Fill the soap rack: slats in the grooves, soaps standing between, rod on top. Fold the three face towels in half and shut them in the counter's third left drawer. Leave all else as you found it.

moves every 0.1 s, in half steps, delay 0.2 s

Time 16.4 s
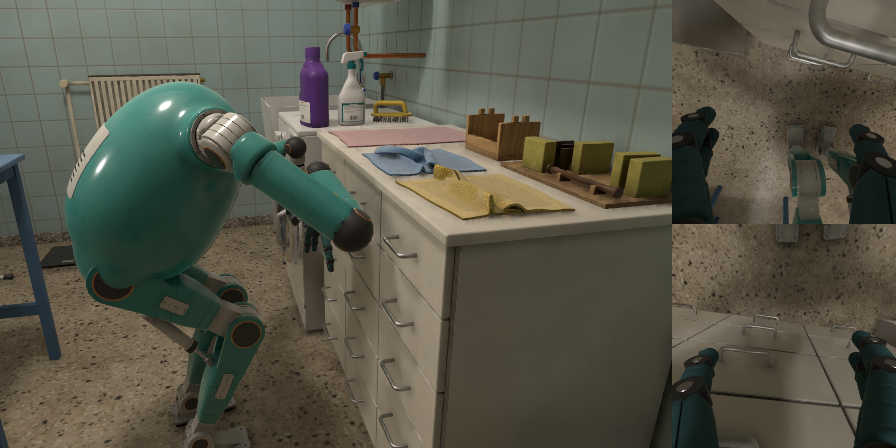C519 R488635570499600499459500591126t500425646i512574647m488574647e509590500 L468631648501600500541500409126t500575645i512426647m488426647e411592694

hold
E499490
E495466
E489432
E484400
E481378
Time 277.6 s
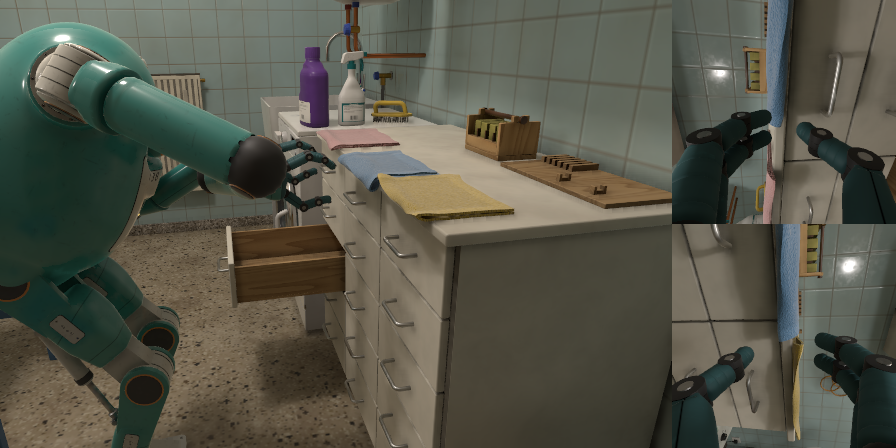C519 R495567511597512520512401502059t500461646i512538647m488538647e472540436 L486566560597512520488599497024t500521645i512480646m488480646e364593562

hold
R509500504 L509500504t500504500i500496500m500496500
R519500509 L517500508t500513500i500488500m500487500
R524500510500498500500 L522500509500498500500t500518500i500483500m500482500
R522502509 L521502507
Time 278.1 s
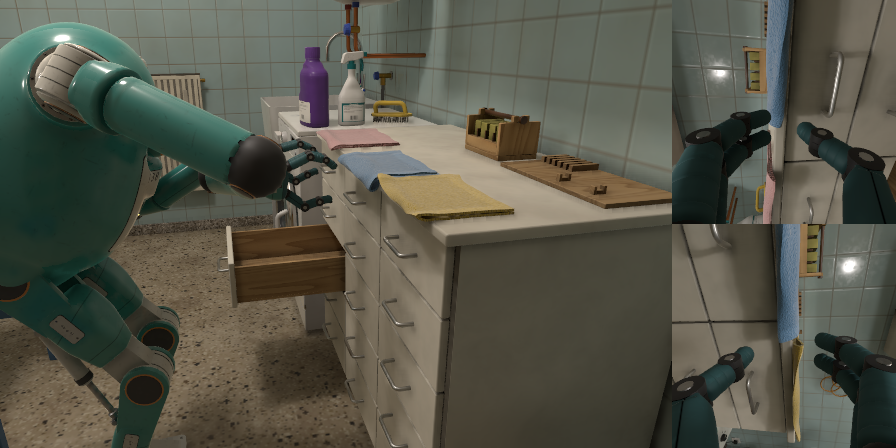C519 R497567512597512520512401502059t500461646i512538647m488538647e472540436 L488566561597512520488599497031t500525645i512476647m488477646e365593562

R523500508 L521500507t500508500i500491500
R522500509 L520500509
R522500509500498500500e505488503 L522500509
R524502510 L522502509500498500500
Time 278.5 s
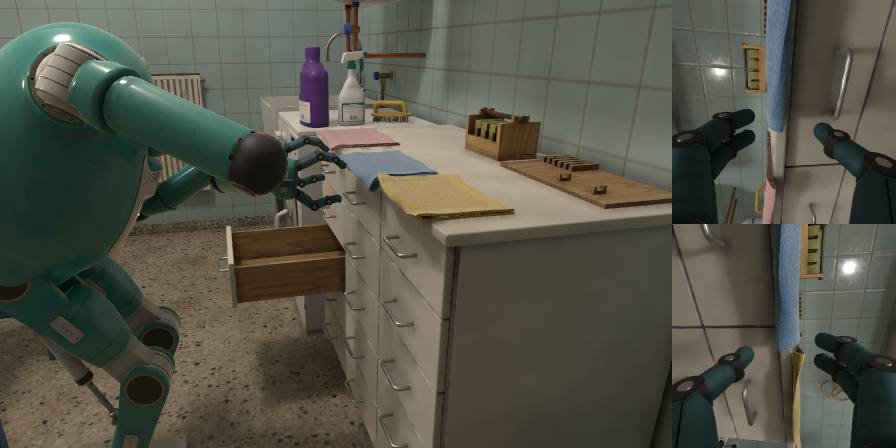C519 R502567514597512520512401502059t500461646i512538647m488538647e472539436 L492566563597512521488599497058t500539645i512463647m488463646e369593562

R529502509 L529502509
R535500510 L535500508
R538500511 L538500511
R540500512e505486505 L540500512
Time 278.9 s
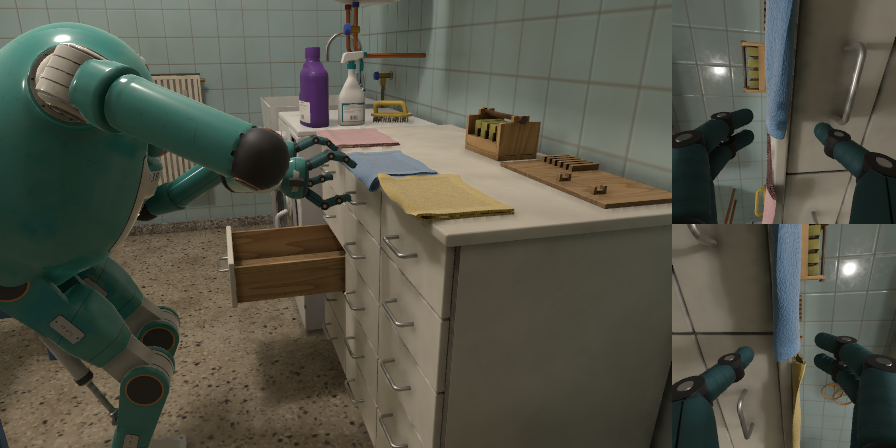C519 R508567516597512521512401502059t500461646i512538647m488538647e473537436 L499566565597512522489599497059t500539645i512462647m488462646e376593563

R538500511e507484506 L540500512
R535500510 L537500509
R521500505 L521500505
R508498502 L508498502
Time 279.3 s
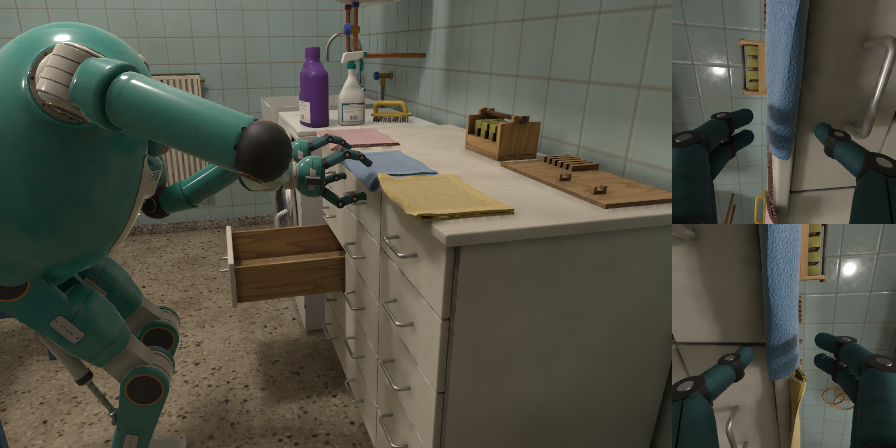C519 R516567518597512521512401502059t500461646i512538647m488538647e474535437 L506566567597512522489599497059t500539645i512462647m488462646e382592565

L500500500
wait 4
L499500498
hold
hold
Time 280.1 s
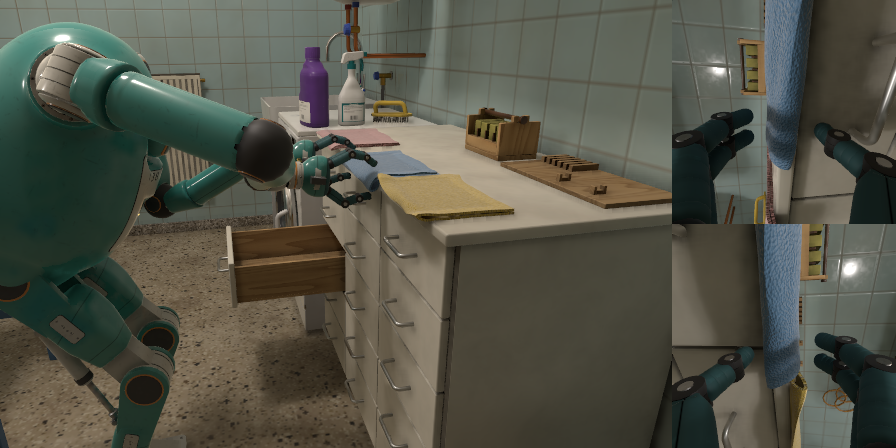C519 R518567519597512521512401502059t500461646i512538647m488538647e474534437 L508566567597512522489599497059t500539645i512462647m488462646e385592565

hold
R500498500t500505500i500495500m500495500 Lt500495500i500505500m500505500
L502498500
R500496500t500505500i500495500m500495500 L502496500i500505500
Rt500505500i500495500m500495500 L500496500t500495500i500505500m500505500
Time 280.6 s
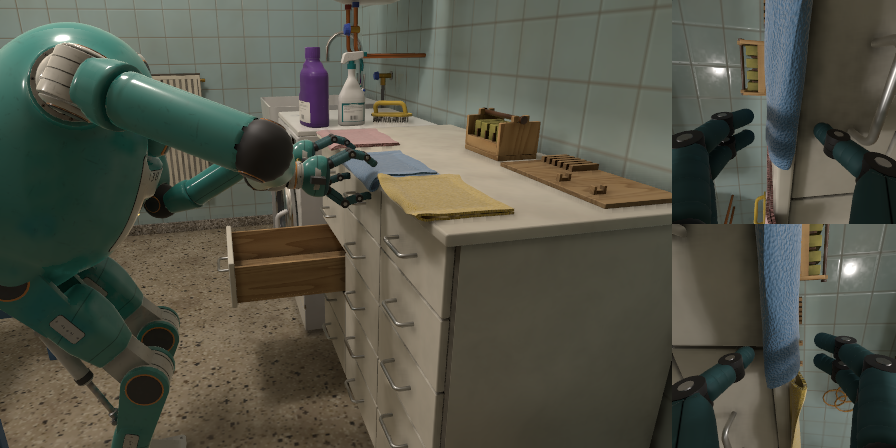C519 R518567519597512521512401502054t500464646i512535647m488535647e474534437 L508566567597512522489599497054t500536645i512465647m488465646e385592565

R502496500t500505500i500495500m500495500 L500496500t500495500i500505500m500505500
Rt500505500i500495500m500495500 L500496500i500505500m500505500
R500496502t500505500i500495500m500495500 L500496500t500495500i500505500m500505500
Rt500506500i500495500m500494500 L500496500t500495500i500505500m500505500
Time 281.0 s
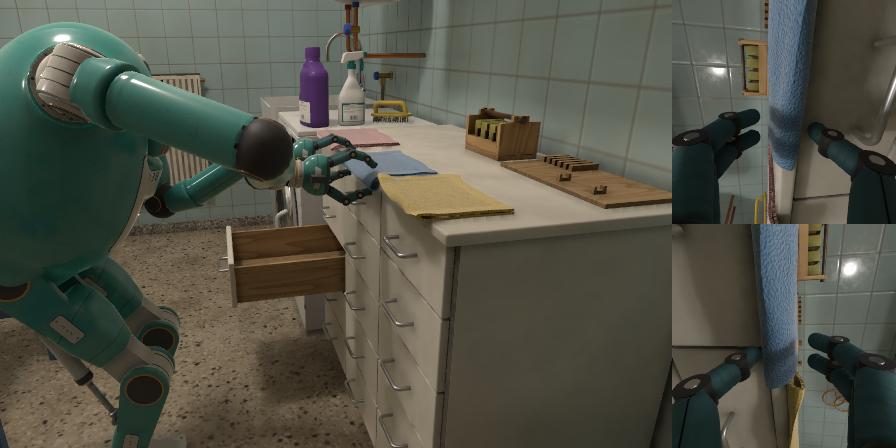C519 R518566519597512521512401502043t500470646i512530647m488530647e474534437 L508565567597512522488599497043t500531645i512470647m488470646e385592565

R500496500t500506500i500495500m500495500 Li500505500m500505500
Rt500506500i500495500m500495500 L500496500t500495500i500505500m500505500
R500496500t500506500i500495500m500494500 Lt500496500i500505500m500505500
Rt500506500i500495500m500494500 L502496500t500496500i500505500m500505500
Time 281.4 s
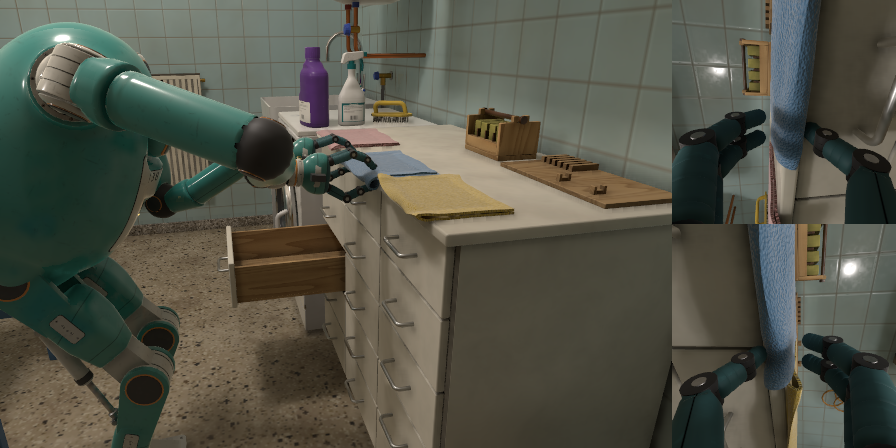C519 R518565519597512521512401502032t500475646i512525647m488525647e474534437 L508564567597512522488599497034t500526645i512475647m488475646e386592565

R500498500t500506500i500495500m500494500 Lt500496500i500505500m500505500
Rt500506500i500495500m500494500 L500500500t500496500i500505500m500505500
Rt500506500i500495500m500494500 Lt500496500i500505500m500505500
Rt500506500i500495500m500494500 Lt500496500i500505500m500505500
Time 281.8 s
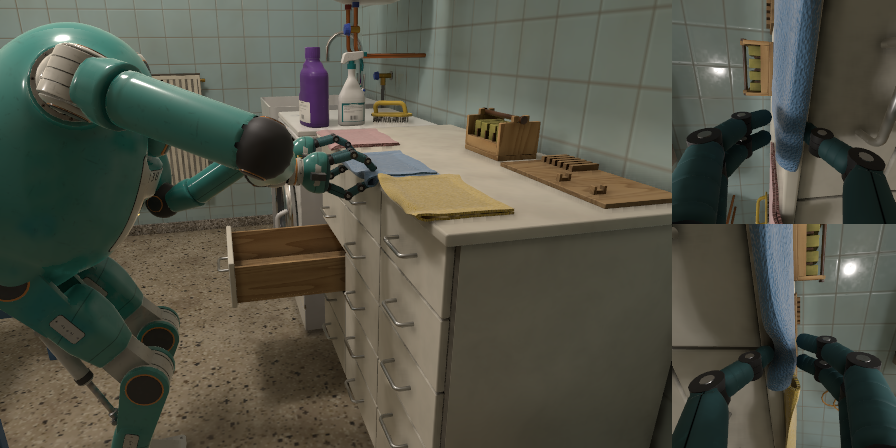C519 R518565519597512521512401502018t500483646i512519647m488518647e475533437 L508564567597512522489599497022t500521645i512481647m488481646e386592565

Rt500506500i500494500m500494500 Lt500496500i500505500m500505500
Rt500506500i500494500m500494500 Lt500496500i500505500m500505500
Rt500506500i500494500m500494500 Lt500496500i500505500m500505500
Rt500506499i500494499m500493499 Lt500496500i500505500m500505500
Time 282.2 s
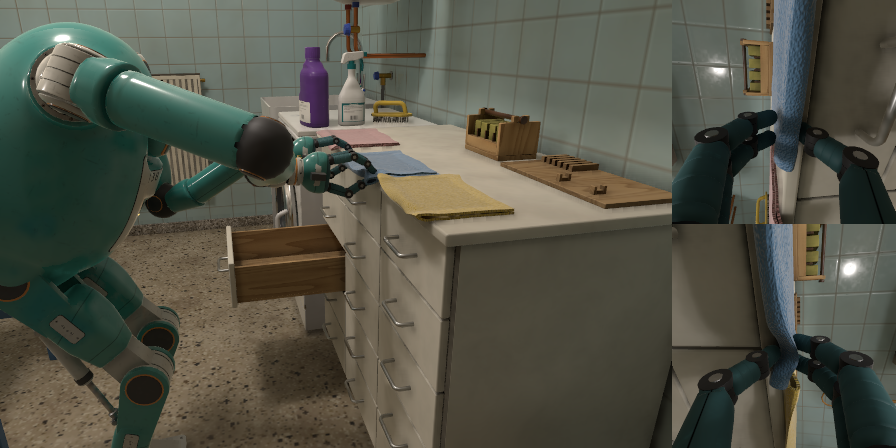C519 R518565519597512521512401502006t500489646i512513647m488512647e475533437 L508564567597512522489599497012t500516645i512487647m488487647e386592565

Rt500507499i500494499m500493499 Lt500496500i500506500m500505500
Rt500503499i500493500m500492499 Lt500495500i500506500m500506500
Ri500493499m500496498 Lt500495500i500506499m500506499
Ri500492499 Lt500494500i500508499m500507499
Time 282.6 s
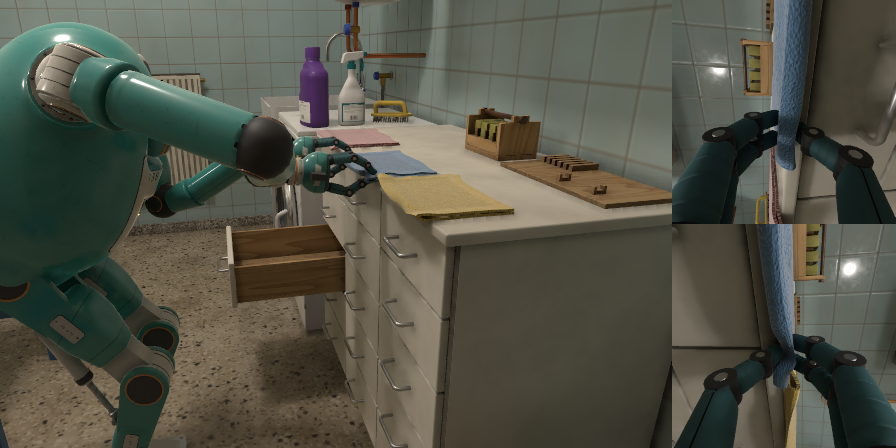C519 R518565519597512521512401502003t500491647i512510648m488510649e475533437 L508564567597512522489599497006t500513646i512491648m488490648e386592565

Ri500491498 Lt500493500i500508499m500508499
Rt500510496i500492497m500491497 Lt500497499
Rt500516492i500488494m500486495 Lt500492497i500508497m500508497
Rt500521489i500484492m500482493 Lt500484493i500514494m500513494
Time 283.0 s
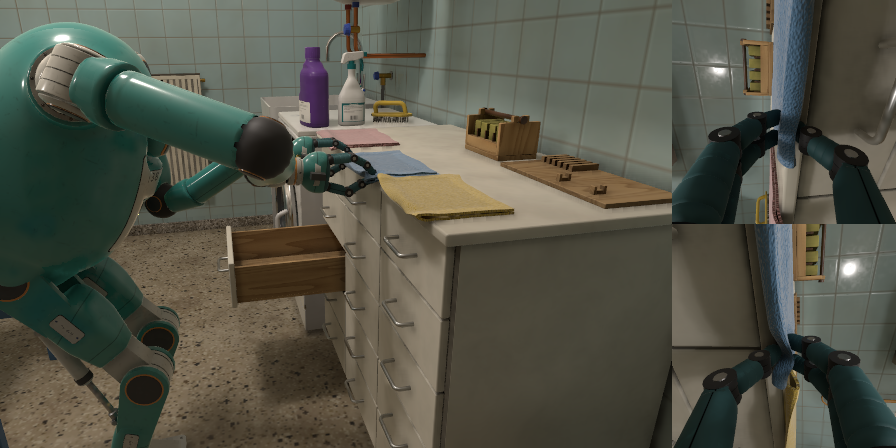C519 R518565519597512521512401502002t500489647i512508649m488509648e475533437 L508563567597512522489599497004t500514648i512492649m488492649e386592565

Lt500478490i500518491m500517492
R502502499 Lt500478490m500518492
hold
Li500518491
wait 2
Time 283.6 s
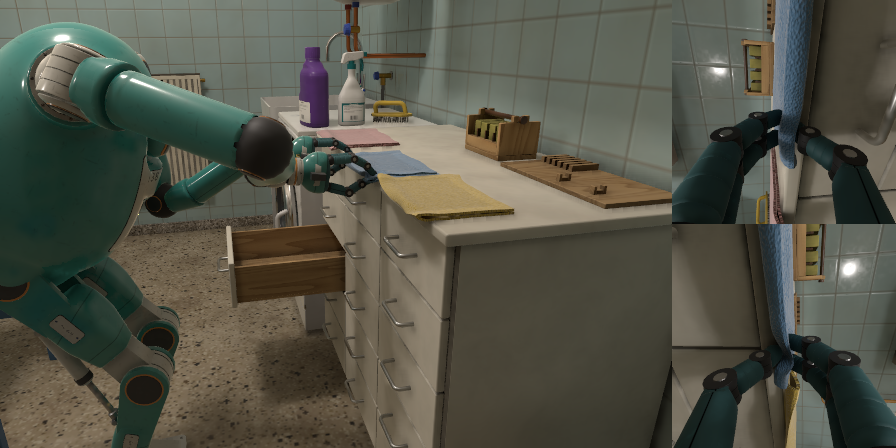C519 R518565519597512521512401502000t500490647i512508648m488508648e475533437 L508563567597512522489599497002t500511647i512493649m488492648e386592565

Le507502530
Le517500568
Le524496590
Le529488595
L504504501e535482597
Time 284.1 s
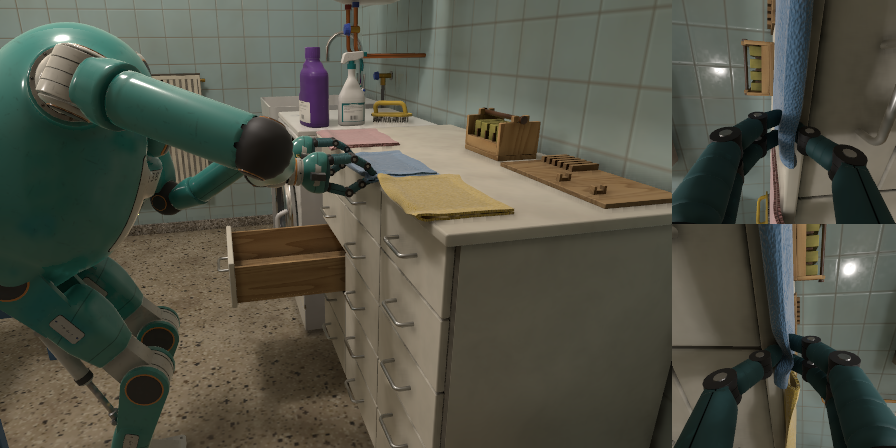C519 R518565519597512521512401502000t500490647i512508648m488508648e475533437 L508563567597512522489599497002t500511647i512493649m488492648e387592572

Le539474596
Le540466592
Lm500517492e543456586
Le545450581
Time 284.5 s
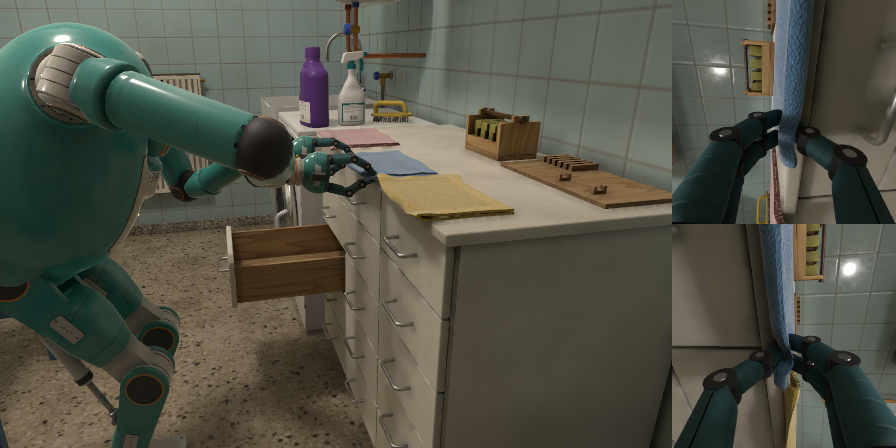C519 R518565519597512521512401502000t500490647i512508648m488508648e475533437 L508563567597511522489599497001t500511647i512493649m488493648e396587596

L504502501e548446575
Le549440569
Le551436562
Le551432553
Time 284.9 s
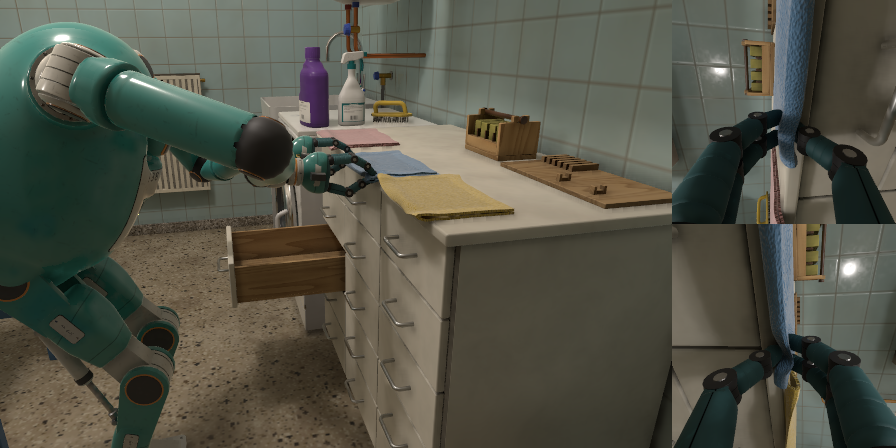C519 R518565519597512521512401502000t500490647i512508648m488508648e474533437 L508563567597512522489599497001t500511647i512493649m488493648e406576611

Le550428547
Le550426539
Le548424532
Le548424524
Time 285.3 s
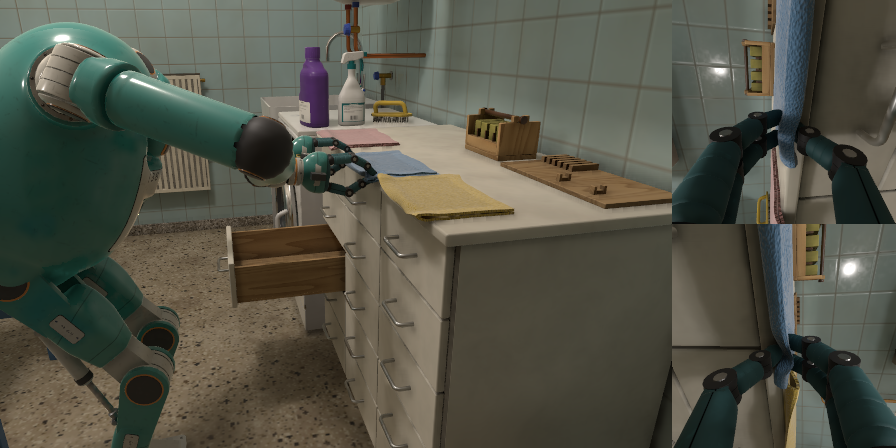C519 R518565519597512521512401502000t500490647i512508648m488508648e475533437 L508563567597512522489599497001t500511647i512493649m488493648e417561621

Le547424517
Ri500485493 Le547424511
Le544424504
L504502501500500500500e544424498
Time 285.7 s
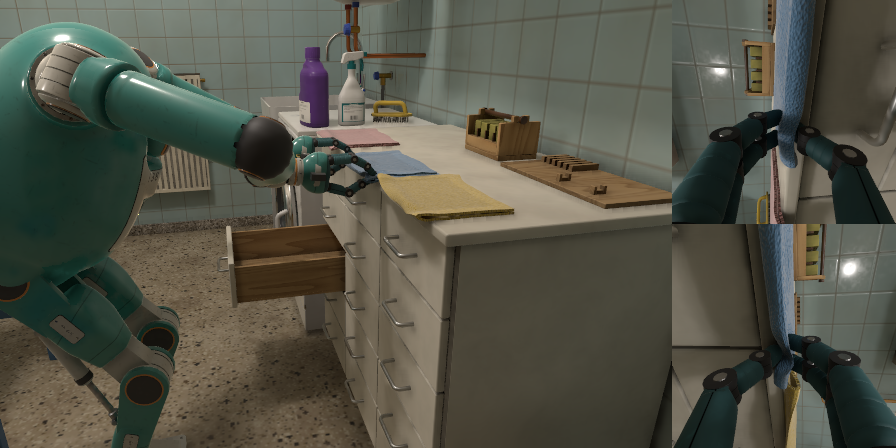C519 R518565519597512521512401502000t500490647i512508648m488508648e474533437 L508563567597512521489599497001t500511647i512492649m488493648e427546624

Le541426491
R500494498499500506500 L501494502499500506500e535428492
R497472497496500518500 L496474501496500518500e519430505
R490452498494500525500 L490456500494500527500e505436514
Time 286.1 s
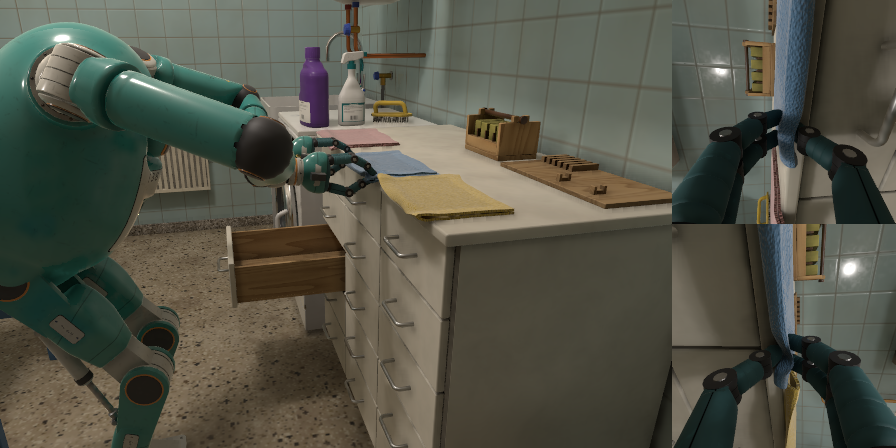C519 R518565519597512521512401502000t500490647i512508648m488508648e474533437 L508563567597512521489599497001t500511647i512492649m488493648e433534623

R486440499493500529500 L484444498493500531500e498438516
R484444496493500531500 L484444498493500531500e496440516
R485444494493500531500 L484444498495500532500e498438510
R485446494493500529500 L484446496495500530500
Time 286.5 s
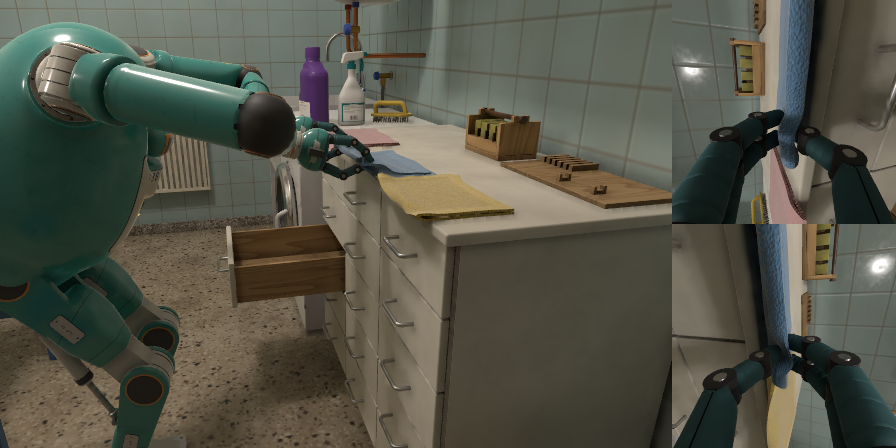C519 R515554518592534521533406507000t500490647i512507648m488508648e476521434 L505553566592534520467594492001t500511647i512493649m488493648e436517626

R481452495494500527500 L480454497494500527500
R478458497494502525500 L478458497494500527500
R479460495494502525500e501452504 L478460497494500525500
R481460493494500525500 L481460495494498525500
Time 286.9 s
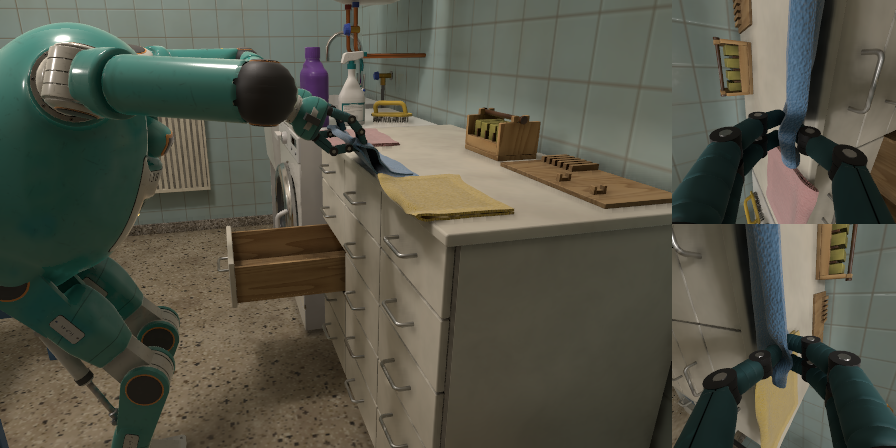C519 R511544517583553519551415511000t500490647i512507647m488507648e477511434 L501543566583553518448585489001t500511647i512493648m488494648e435506627

R481460495494500525500 L481460495494498525500
R479466495494500523500 L479464495494500523500e494458501
R475480494495500521500 L474480496495500521500e493468503
R471492493495500521500m500485493 L470490495495500521500e496482501
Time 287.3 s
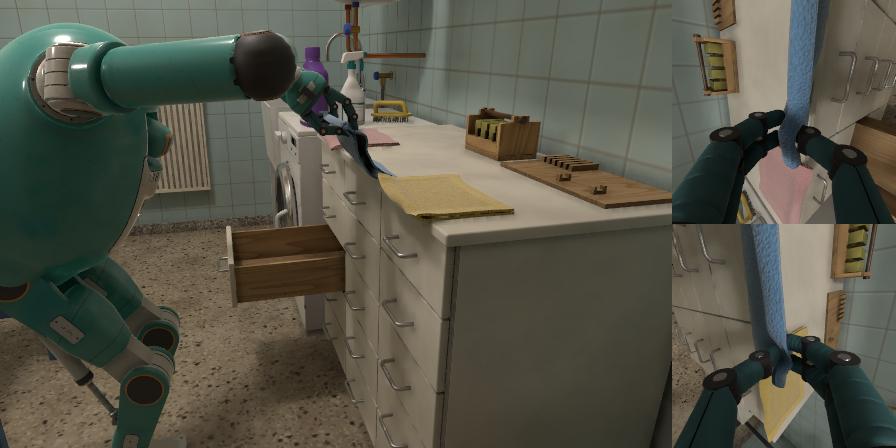C519 R506536516572567516566426515000t500490647i512507647m488507648e477502434 L496535564572567516434574485001t500512647i512494648m488494648e434498627

R471496493495500519500 L470496495495500521500
R472494495495500519500 L472496495495500519500
R473496494495500519500 L472498495497500520500
R477496494496500516500 L476496496496500516500
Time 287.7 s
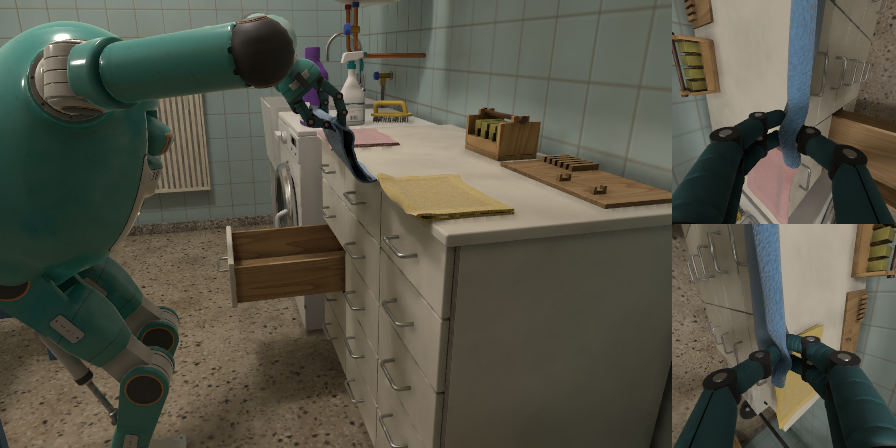C519 R500535515563577514575436517000t500490647i512507647m488507647e476499434 L490533563563577513425564483001t500512647i512494648m488494648e433495627

R486498497498500510500 L486498497
L496498499500500502500
hold
hold
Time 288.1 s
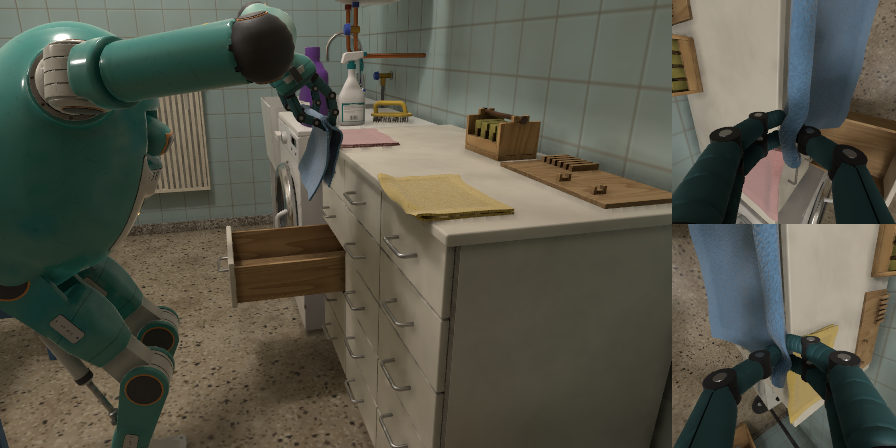C519 R496534514555583512581444518000t500490647i512507647m488507647e477498435 L486533563556582512420557482001t500512647i512494648m488494648e433494627

hold
hold
hold
hold
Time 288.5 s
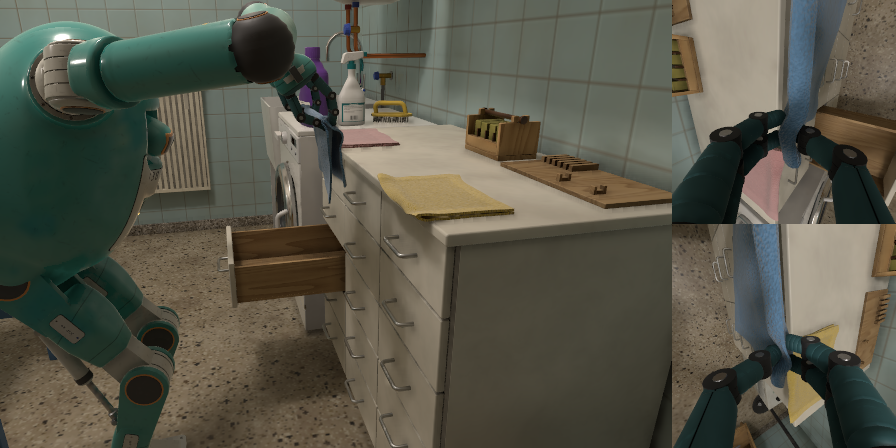C519 R496534514555583512581444518000t500490647i512507647m488507647e477498435 L486533563556582512420557482001t500512647i512494648m488494648e433494627

hold
hold
hold
hold
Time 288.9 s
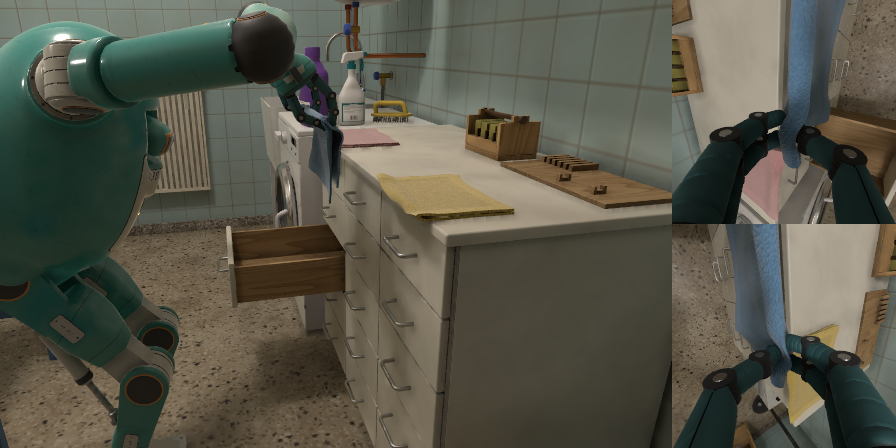C519 R496534514555583512581444518000t500490647i512507647m488507647e477498435 L486533562556582512420557482001t500512647i512494648m488494648e433494627

hold
hold
hold
hold
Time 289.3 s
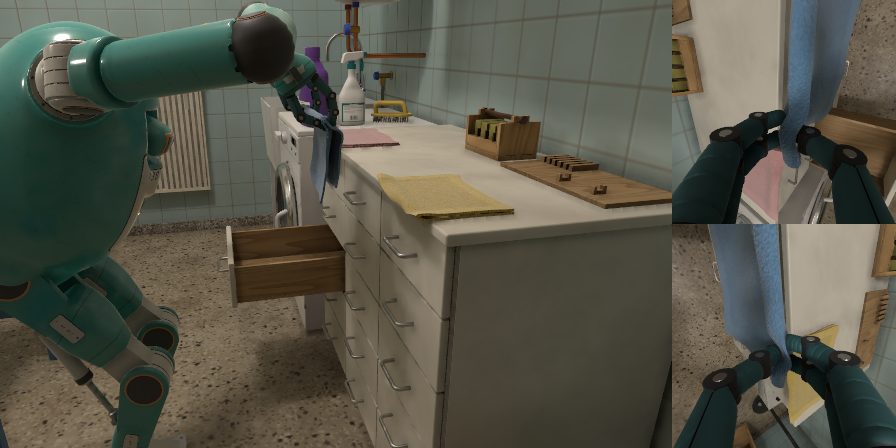C519 R496534514555583512581444518000t500490647i512507647m488507647e477498435 L486533562556582512420557482001t500512647i512494648m488494648e433494627

hold
hold
hold
hold
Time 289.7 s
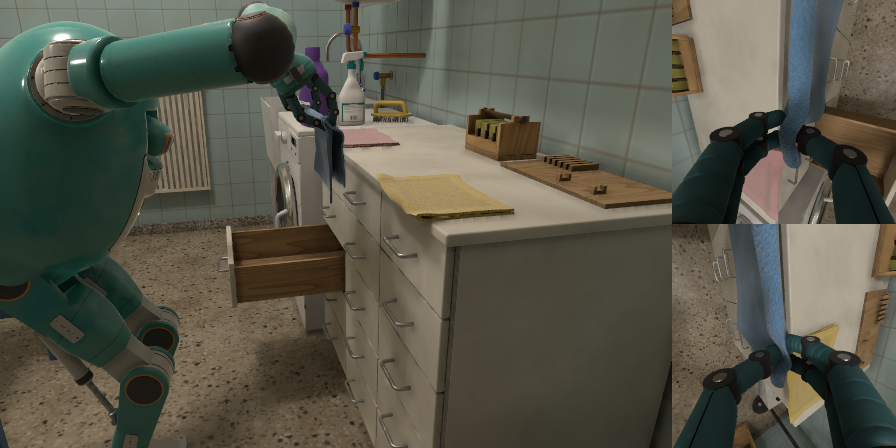C519 R496534514555583512581444518000t500490647i512507647m488507647e477498435 L486533562556582512420557482001t500512647i512494648m488494648e433494627

hold
hold
hold
hold
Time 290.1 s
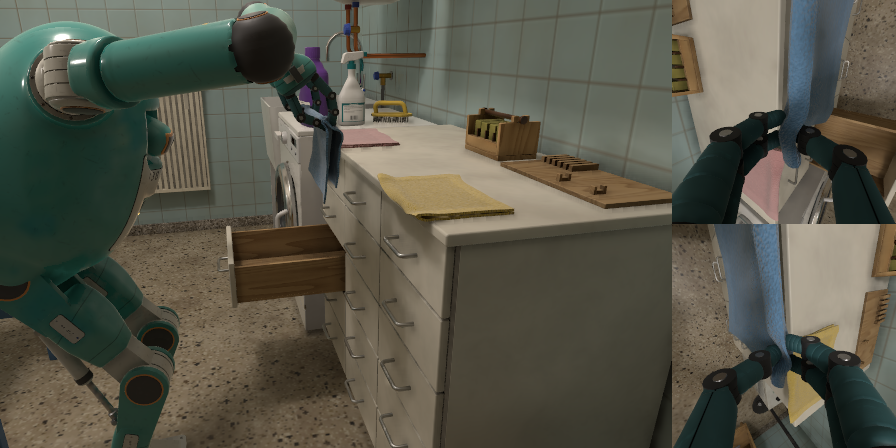C519 R496534514555583512581444518000t500490647i512507647m488507647e477498435 L486533563556582512420557482001t500512647i512494648m488494648e433494627

hold
hold
hold
hold
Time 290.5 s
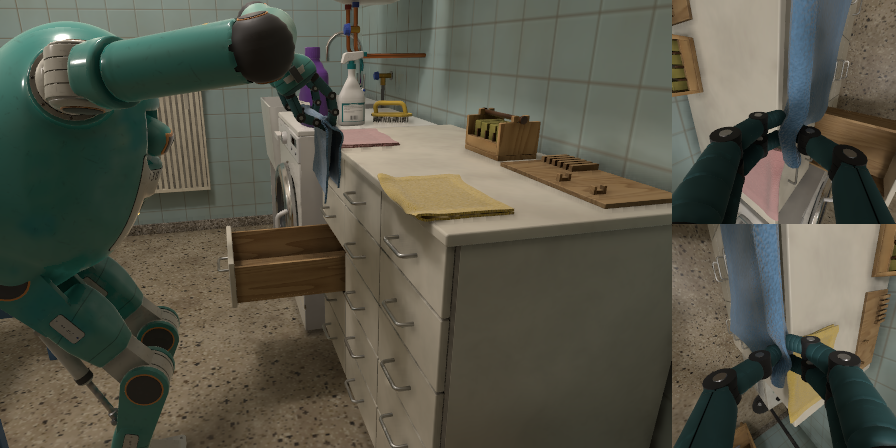C519 R496534514555583512581444518000t500490647i512507647m488507647e477498435 L486533563556582512420557482001t500512647i512494648m488494648e433494627

hold
hold
hold
hold
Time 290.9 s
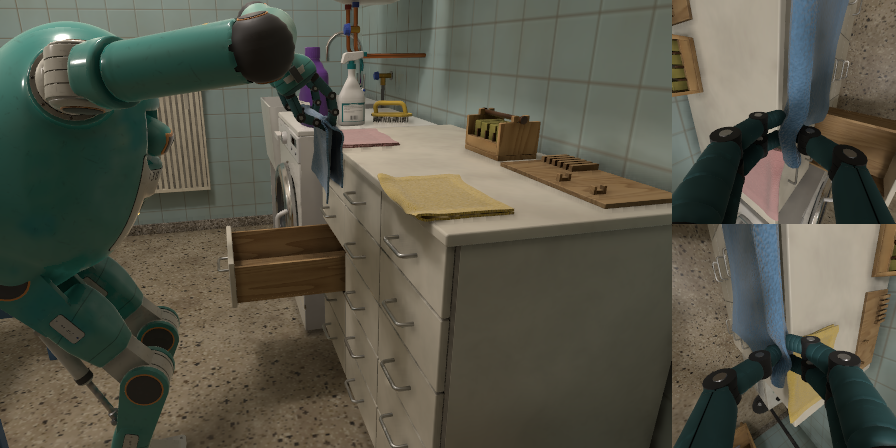C519 R496534514555583512581444518000t500490647i512507647m488507647e477498435 L486533563556582512420557482001t500512647i512494648m488494648e433494627

hold
hold
hold
hold
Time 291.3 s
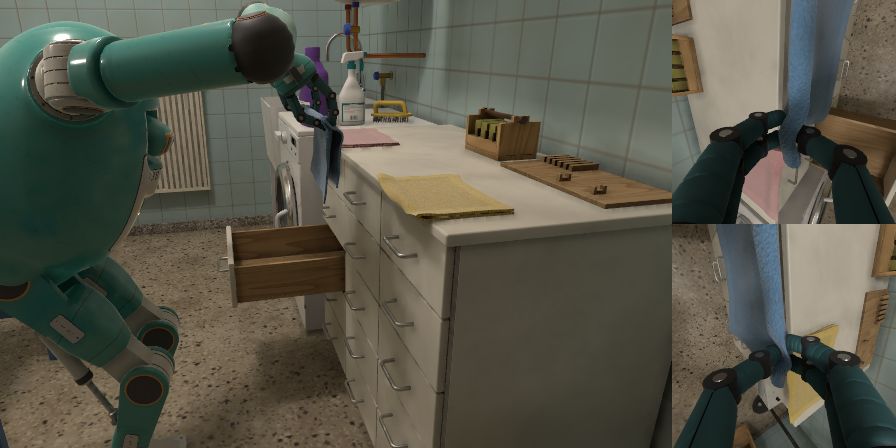C519 R496534514555583512581444518000t500490647i512507647m488507647e477498435 L486533563556582512420557482001t500512647i512494648m488494648e433494627

hold
hold
hold
hold
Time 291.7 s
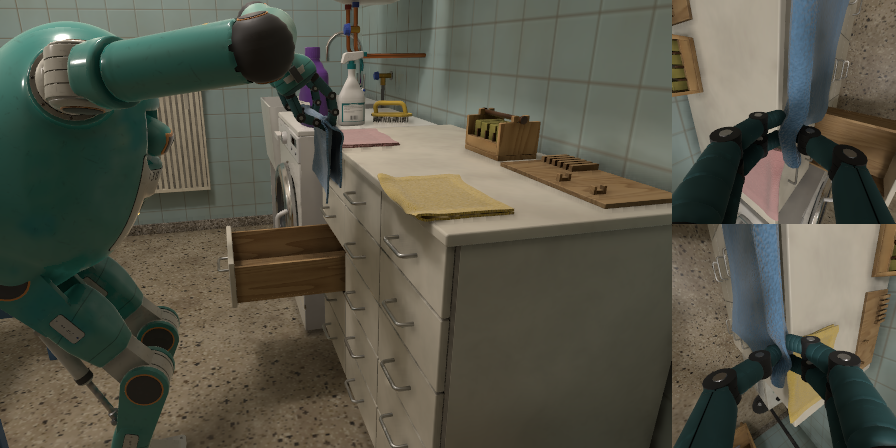C519 R496534514555583512581444518000t500490647i512507647m488507647e477498435 L486533563556582512420557482001t500512647i512494648m488494648e433494627

hold
hold
hold
hold
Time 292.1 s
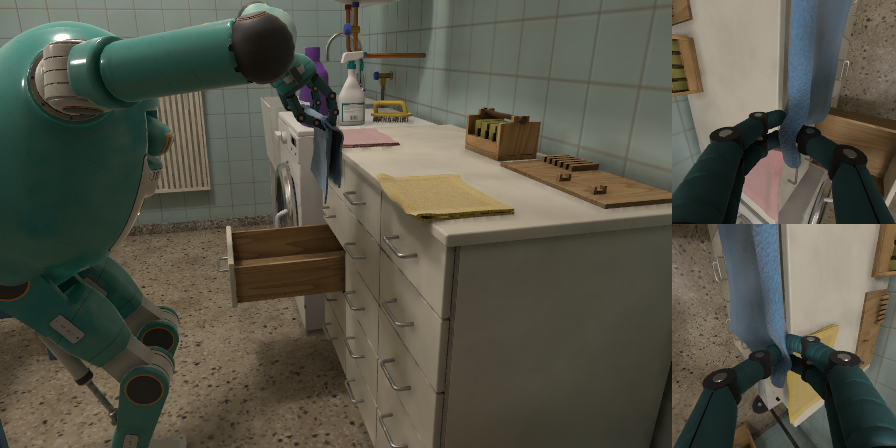C519 R496534514555583512581444518000t500490647i512507647m488507647e477498435 L486533563556582512420557482001t500512647i512494648m488494648e433494627

hold
hold
hold
hold
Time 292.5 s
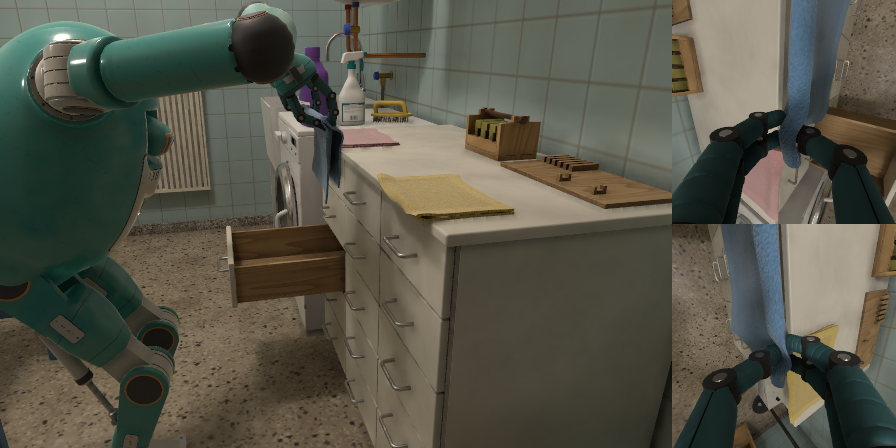C519 R496534514555583512581444518000t500490647i512507647m488507647e477498435 L486533563556582512420557482001t500512647i512494648m488494648e433494627

hold
hold
hold
hold
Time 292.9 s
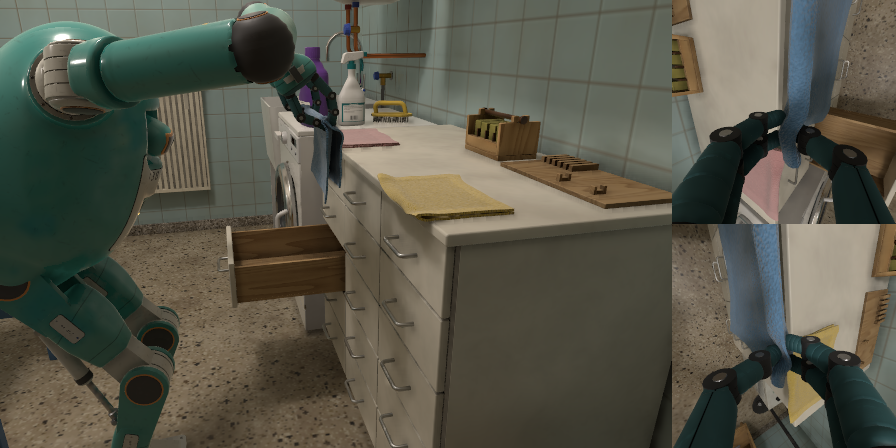C519 R496534514555583512581444518000t500490647i512507647m488507647e477498435 L486533563556582512420557482001t500512647i512494648m488494648e433494627

hold
hold
hold
B500503500
